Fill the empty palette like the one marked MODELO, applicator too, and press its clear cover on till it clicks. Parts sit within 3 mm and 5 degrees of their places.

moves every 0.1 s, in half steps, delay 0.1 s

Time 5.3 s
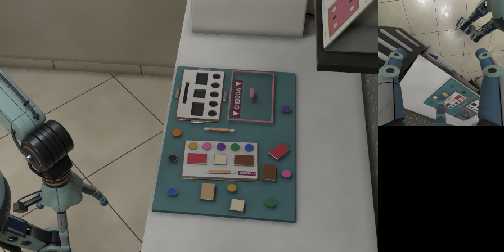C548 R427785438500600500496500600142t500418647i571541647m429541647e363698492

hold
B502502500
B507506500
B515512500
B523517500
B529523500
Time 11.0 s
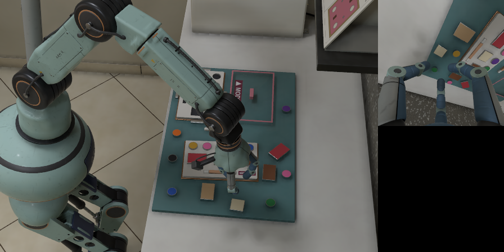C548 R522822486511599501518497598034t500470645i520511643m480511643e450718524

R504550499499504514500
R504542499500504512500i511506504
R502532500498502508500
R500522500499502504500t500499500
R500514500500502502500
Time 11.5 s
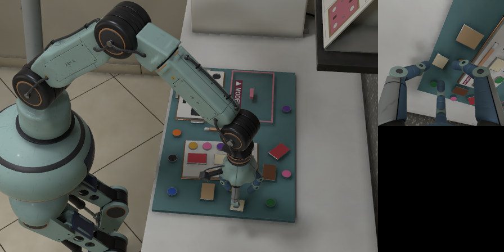C548 R523832485501600500521500598050t500467647i529516647m471517647e457725522

R500506500500500502500
hold
hold
hold
hold
R500512500
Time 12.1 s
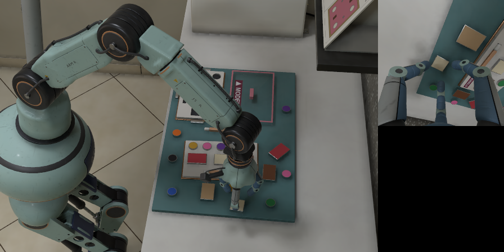C548 R522833485500600500522500598050t500467647i529516647m471517647e458725522

R500524500
R500532500
R500532500
R500526500
R500518500
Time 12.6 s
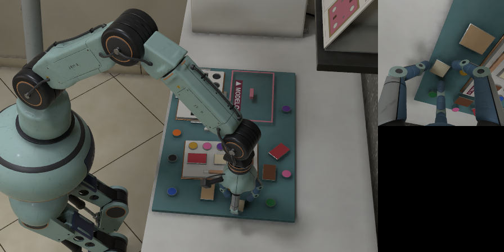C548 R523840485500600500522500598050t500467647i529516647m471517647e460729520

R500510500
R500504500
hold
hold
Rt500505500i495498500m505497500
hold
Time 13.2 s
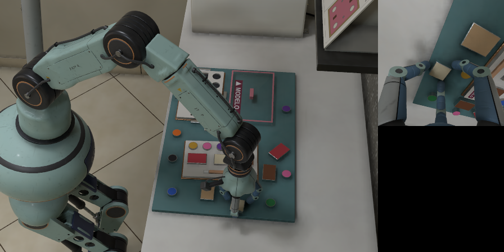C548 R523842485500600500522500598046t500469647i527516647m473516647e461729520

Rt500505500i495497500m505497500
Rt500502500i497498499m503498499
Rt500503499i495497498m505497498
hold
Rt500504498i494497498m506497498
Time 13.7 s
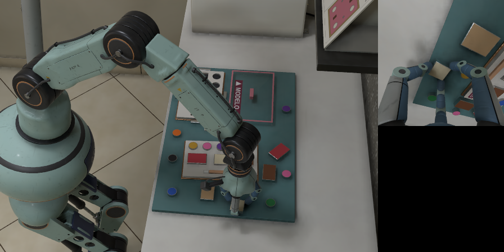C548 R523842485500600500522500598040t500472646i524514646m476513647e461729520

Rt500504499
hold
hold
R500484500
R499466504500498498500
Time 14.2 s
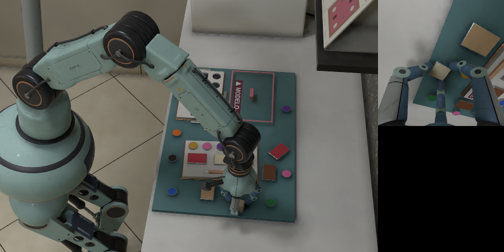C548 R523840485500600500522500598039t500473646i524514646m476513646e460729520

R494450527
R489444553500498500500
R484460578
R480482596500498502500
R479494604500496502500
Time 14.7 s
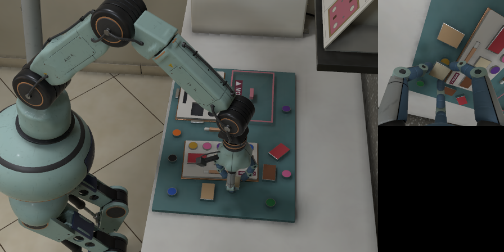C548 R518830504501600499519501598039t500473646i524514646m476513646e453718530

R478498606
R478498606502498500500
R478498606502496500500
R479500604
R481500604502498500500
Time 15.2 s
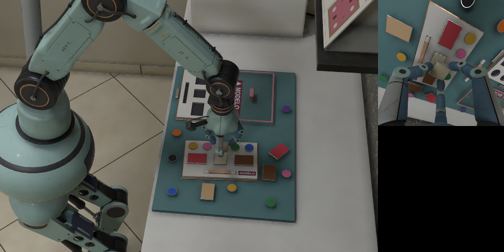C548 R512829531501600499517501599039t500473646i524514646m476513646e447711543

R481500604502496500500
R479500604
R479500604500496500500
R479498604
R479500604502498500500
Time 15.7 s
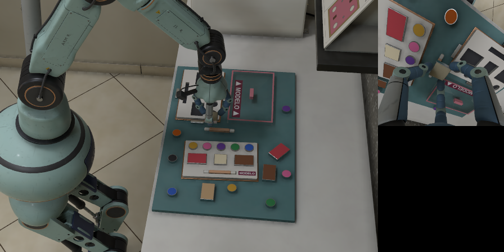C548 R505829562501600499514501599039t500473646i524514646m476513646e442708553

R479502602502498500500
R481504602502496500500i495498498m506499498
R481510594
R484522576502498500500
R489530553
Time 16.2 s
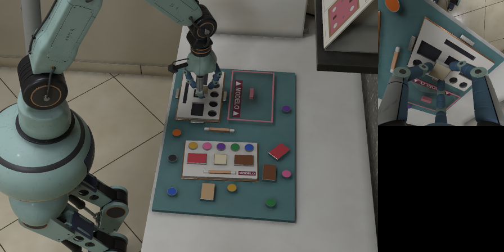C548 R499832585501600499511501599039t500473646i525514646m476514646e442709563

R494530527502498500500
R499526506
R500514498
hold
R500500500i494499499m505497499
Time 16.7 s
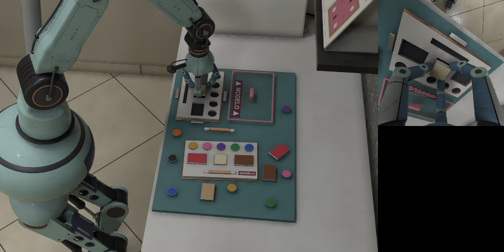C548 R499837589501600500510500599039t500473646i525514646m476514646e445711565

hold
hold
hold
hold
R500502500500502500500
R500506500500504500500
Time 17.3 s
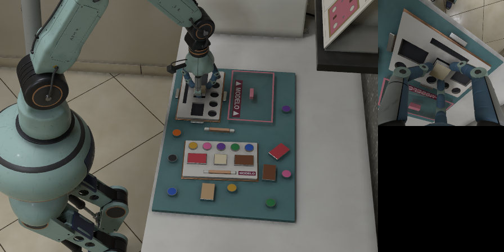C548 R499837589501600500511500599039t500473646i524515647m476514647e445711565

R500508500i495498498m507498498
R500508500500502500500
hold
R500502500
R500502500
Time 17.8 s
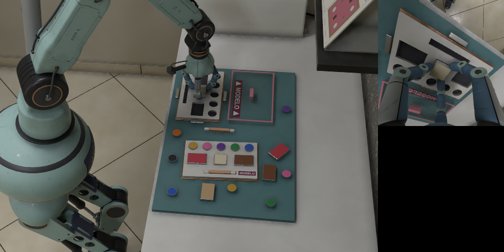C548 R499839589501600500513500599039t500473646i524514646m476514647e446712565

hold
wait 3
Rt500501499i497499499m503499499
Rt500501500i499500500m501500500
Rt500498500i502501500m498501500
Rt500496500i504502500m496502500
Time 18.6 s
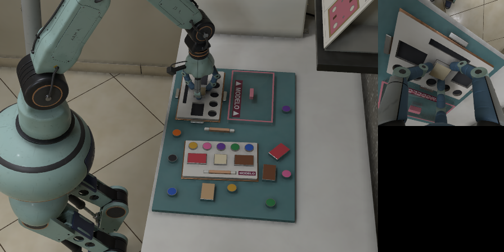C548 R499839589501600500513500599040t500473646i525515647m476514647e446712565

Rt500496500i503502500
Rt500497500m497502500
Rt500498500
hold
hold
hold
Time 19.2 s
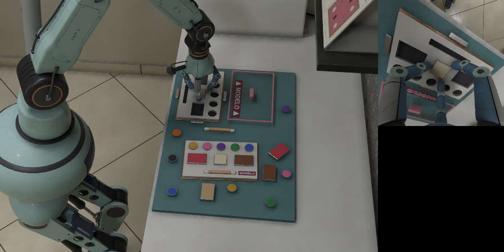C548 R499839589501600500513500599049t500468646i528517647m471517647e446712565

R500486500
R501470496t500505500i495497500m505497499
R510462471t500509500i491495500
R522464441t500504501i496497500m505497500
R531476419t500504500i496497500m504498500
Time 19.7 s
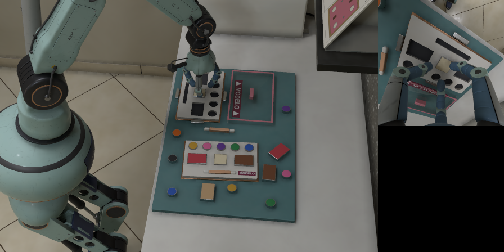C548 R501832583501600500513500599037t500475646i522513647m476514646e443709561

R534490407t500503500i497498500m504498500
R534498405t500501500i499499500m501499500
R533502411t500504499i495497498m505497498
R528506426t500501500i499499500m502499500
R522508441498498500500t500503499i496498499m504498499
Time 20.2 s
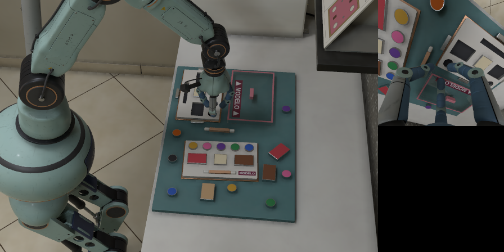C548 R511831559501600501513499599028t500478646i518511646m480511646e446711553

R514510462t500503499i496498499m503498499
R506510479t500499501i501501501m500500501
R504506493
Rt500498501i503502501
R500500500
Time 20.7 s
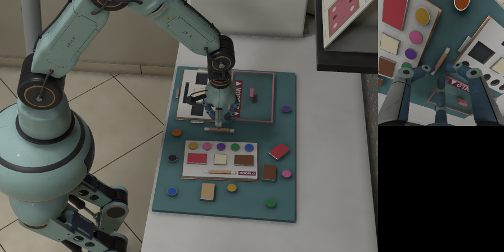C548 R513833553501600500512500599028t500478647i519511647m481511647e449712551

hold
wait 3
R500512500
R500526500
R500532500
R500532500
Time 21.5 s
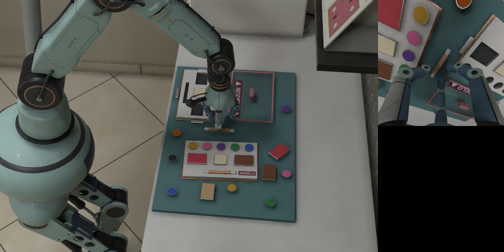C548 R513838553501600500512500599029t500478647i519511647m481511647e451714551

R500526500
R500518500
R500510500
R500504500
hold
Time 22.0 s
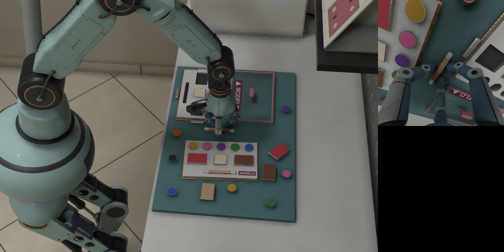C548 R513842553501600500512500599029t500478647i519511647m481511647e454716551

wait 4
R500502500
Rt500505500i496497500m505497500
hold
Rt500505500i496497500
R498504500t500505500i495498500m506496499
Rt500503499i497498499m505497498
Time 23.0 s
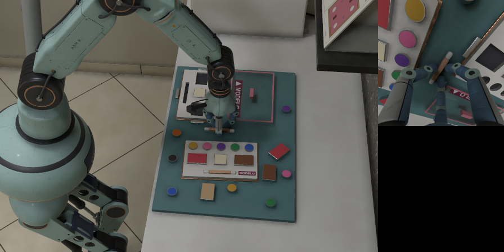C548 R513842553501600500512500599019t500483647i515508647m483510647e454716551

Ri497498499m505497498
Rt500502499i497498499m505497498
Ri498498499m502498499
Rm502498499
hold
hold
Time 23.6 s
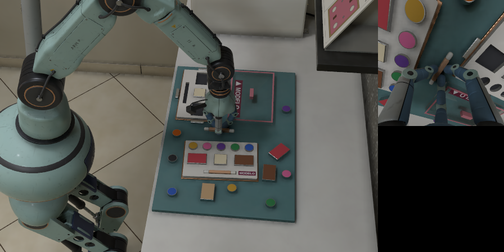C548 R513842553501600500512500599013t500485646i512508646m488508646e454716551

R500486500
R500470500500504500500
R497462504500514500500
R494462509500524500500
R490468516500530500500
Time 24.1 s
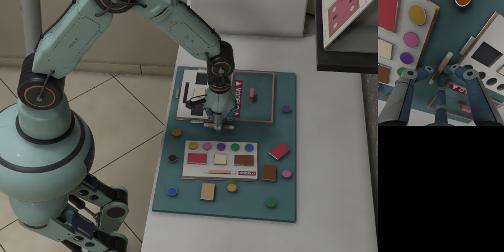C548 R512836553501600500519500598013t500484647i512508646m488508646e449712551

R485474523500534500500
R482482529500536500500
R481488531500536500500
R481492533502536500500
R479496532502536500500
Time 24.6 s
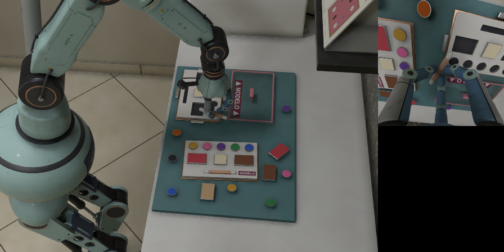C548 R508830560501600499550500587013t500484647i512508646m488508646e444709554

R481496535500536500500
R479498534500534500500
R479500532502534500500
R479500532502536500500
R479500532500536500500
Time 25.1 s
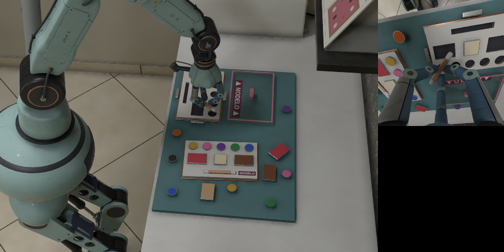C548 R502830570501600500576499565013t500484647i512508646m488508646e440707557

R481500535500536500500
R479500534502536502500
R479500534502536502500
R481502533500534500500
R481504533500534500500
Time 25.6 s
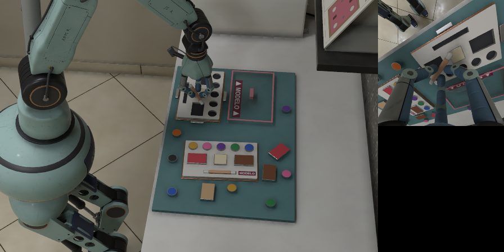C548 R495830580501600500595499532013t500484647i512508646m488508646e438706559

R479506532502536500500
R479508532502536500500
R481510531500534500500
R484514527500532500500
R488520518500528500500
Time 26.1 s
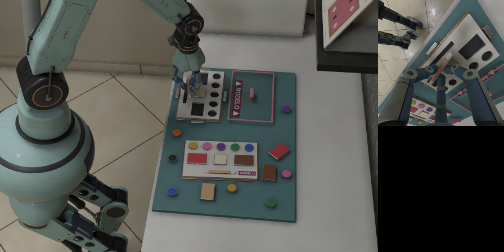C548 R490832588501600500600499503013t500484647i512508646m488508646e437706563

R492522509500522500500
R497522504502512500500
R500520502
R500512500
R500504500
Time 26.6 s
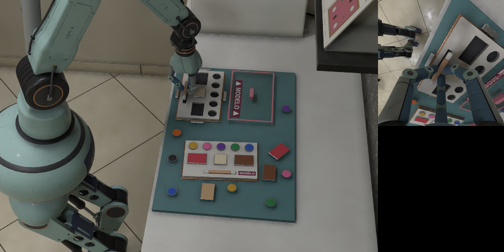C548 R489838590501600500599500489013t500484647i512508646m488508646e440708564

hold
hold
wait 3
R500502500498502500500
R500504498
R500506498500502500500
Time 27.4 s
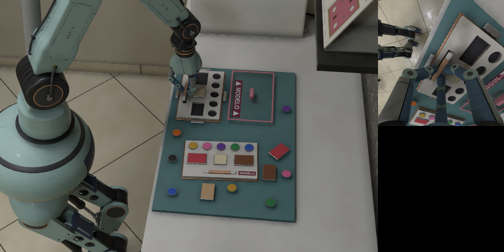C548 R489838589501600500599499488013t500484647i512508646m488508646e440708565

R500506500
R500506500
hold
hold
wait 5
Rt500499500i502500500m498500500
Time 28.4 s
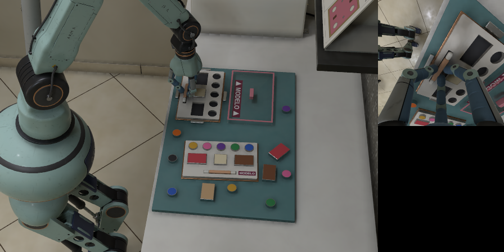C548 R489839589501600500599499488013t500484647i512508646m488508646e441709565

Rt500497500i504502501m496502501
Rt500496500i505502501m495502501
hold
hold
hold
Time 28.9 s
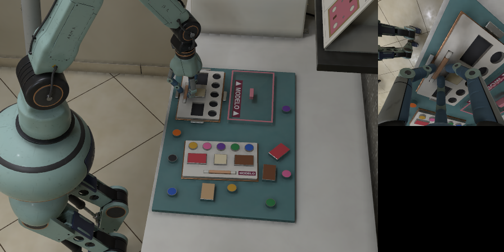C548 R489839589501600500599499488023t500480647i517510647m483510647e441709565

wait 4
R500484500
R505468497t500495500i505503500m495503500
R525460477500502500500t500486500i512507500m488507500
R550464453500506500500
R568478436500508500500
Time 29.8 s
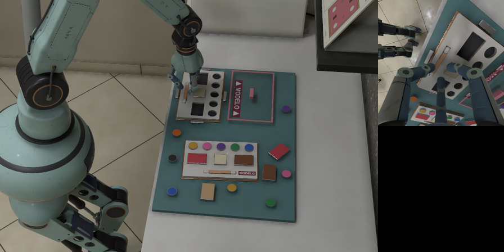C548 R493833586501600500599499486039t500472647i524513647m477513647e439707561

R576492430500506500500
R578498428500506500500
R579500426498506500500
R579502426498506500500
R578502428498508500500
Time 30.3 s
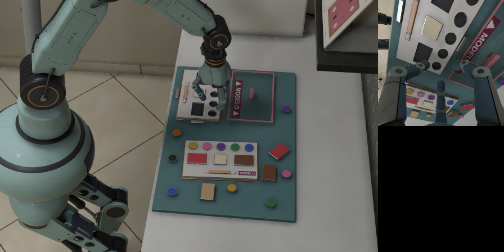C548 R517830565500600500598500480051t500466647i529517647m471517647e450713555

R578502428498508498500
R580500427500506498500
R578500428500506498500
R578502428498506500500
R576502430498506500500
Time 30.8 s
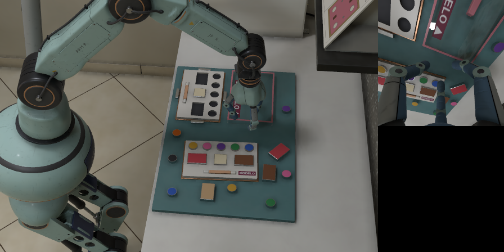C548 R537830547500600500597500474051t500466647i529517647m471517647e464725548

R573502433500506498500
R563504442500506498500
R548508455498506498500
R532512472
R518512483
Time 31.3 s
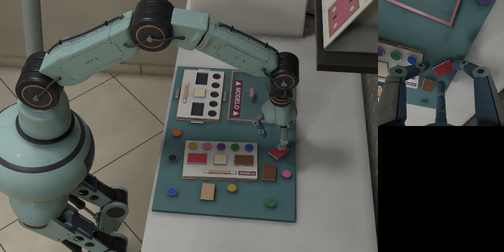C548 R554832532501600500595499469051t500466647i529517647m471517647e473739541

R507508493
R502502498
hold
hold
hold
R500512502
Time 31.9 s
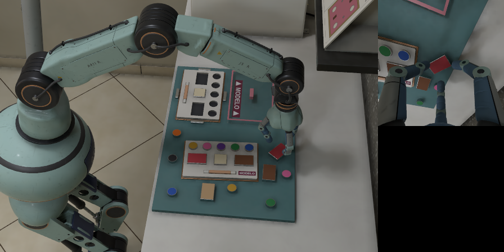C548 R555833531501600500595499469051t500466647i529517647m471517647e474741541

R500524502
R500530500
R500530500
R500526500
R502518500
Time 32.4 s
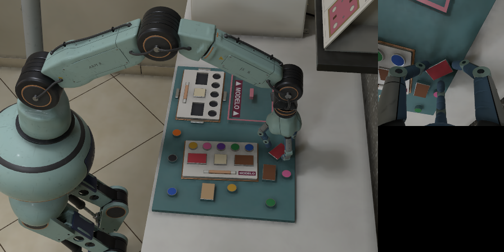C548 R555840531501600500595499469051t500466647i529517647m471517647e476744541

hold
R500504500
hold
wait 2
Rt500505500i495497500m505497500
hold
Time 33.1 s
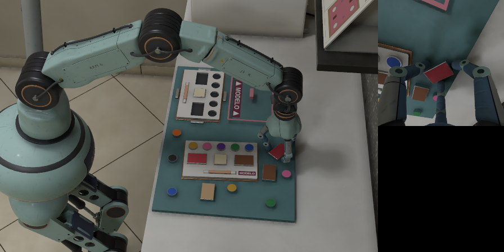C548 R556842531501600500595499469051t500466647i529517647m471517647e476744541

Rt500505500i495497500m505497500
Ri497498499m503498499
Rt500504499i494497498m506497498
hold
Rt500505498
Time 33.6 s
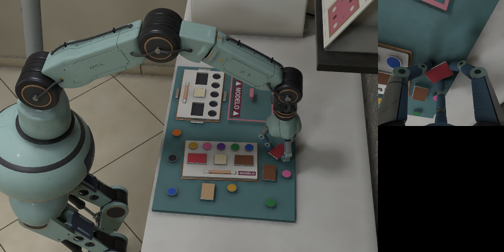C548 R556842531501600500595499469040t500471647i524514647m476514647e476744541

Rm505496499
hold
Rt500504499
Rm504496498
R500492500
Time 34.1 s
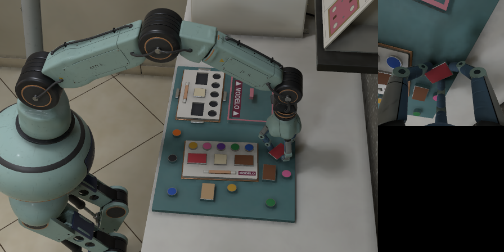C548 R556842531501600500595499469039t500472646i523513646m477514647e476744541

R500476500
R491458512500496500500
R477444532500488500500
R462450555500482502500
R450472575500480502500
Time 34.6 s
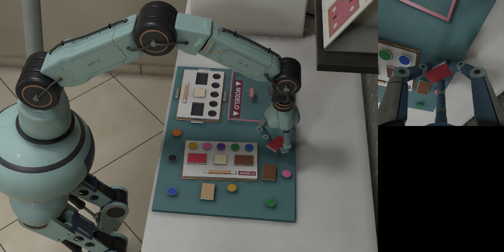C548 R552832536501600500597499474039t500472646i523513646m476514647e471735544

R444490584500478500500
R439496587500478500500
R439498587500478502500
R441500588502476502500
R439500587502476502500
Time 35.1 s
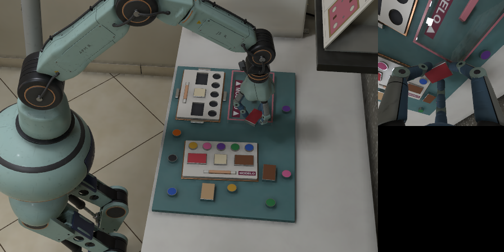C548 R536830559501600499600499495039t500472646i523513646m476514647e460722554

R439500587500478500500
R439500587500478500500
R439500587502478502500i497497499m504495498
R441498588502478502500
R441498588500476500500
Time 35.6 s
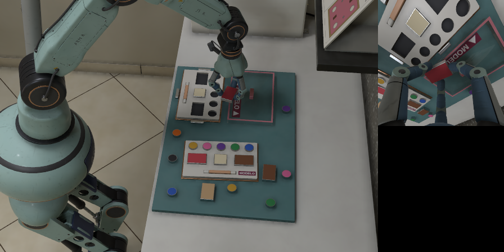C548 R518830582501600499599499517039t500472646i523513646m476514647e451715563

R441502586500476500500
R444506582502478502500
R451516571502482502500
R463528552502484500500
R479532532502490500500
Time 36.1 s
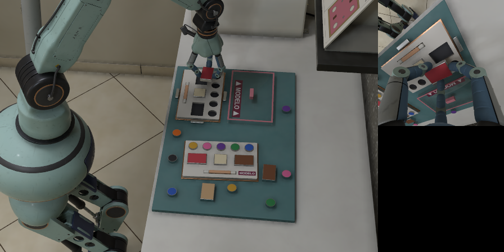C548 R503832604501600499593499536038t500472647i523513646m476513647e446714571

R491528512500496500500
R498520502
R500508500
R500500500502500500500
hold
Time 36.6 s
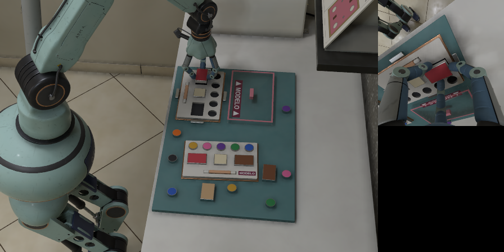C548 R501838607501600500592499540038t500472647i523513646m476513647e447715573

hold
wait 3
R502502500
R502506500
R502508500i498498499
R500506500
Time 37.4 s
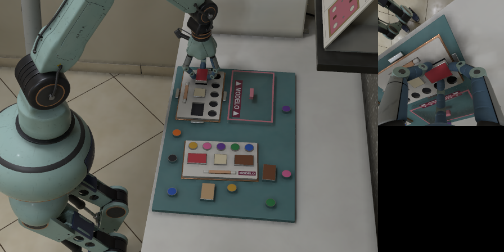C548 R501838607501600500592499540038t500472647i523513646m476513647e448716573

R500504500
R500504500
hold
hold
hold
